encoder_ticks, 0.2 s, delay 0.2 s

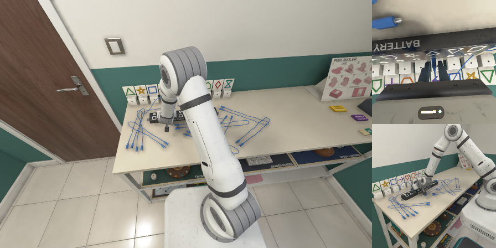R joints -26 39 118 34 -34 -14, 654 208 57, 81 4 -59, -4 100 2, 19. Torso joints 519. Base. Camera 0 143 687, 64 -6 -76, -9 -100 0
1757,2494,3392,2435,1665,1884,19,519,0,0,2048

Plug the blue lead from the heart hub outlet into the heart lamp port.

1773,2429,3405,2433,1742,1930,19,519,0,0,2048
